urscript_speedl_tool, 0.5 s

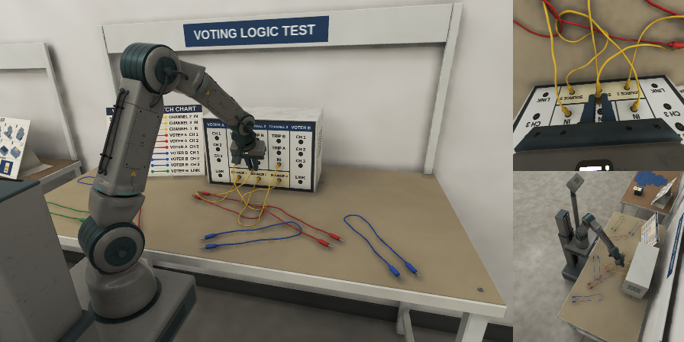R -29 429 1063, 14 86 49, -96 0 27, 10. Base. Camera 544, -2 39 92, 100 4 0

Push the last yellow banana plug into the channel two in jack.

speedl(in_tool([-0.022, 0.000, 0.011, -0.01, -0.01, 0.01]), a=5)
rq_move(254)
set_base([0.000, 0.000, 0.000])
